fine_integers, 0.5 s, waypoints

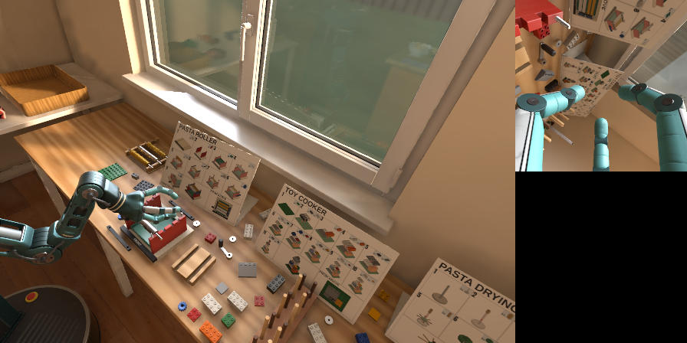R 622 276 219, 88 40 -27, 22 17 96, 50, tips 0 -33 153, 29 17 152, -29 17 152. Base. Camera 892 -316 918, -2 77 -64, 99 11 10
62243,27589,21884,10614,17735,12920,4951,0,-3273,15277,2886,1666,15242,-2868,1656,15219,0,0,0

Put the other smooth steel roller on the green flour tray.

62258,27800,21828,10554,17801,12975,4957,0,-3278,15217,2853,1663,15235,-2819,1686,15213,1569,112,1515
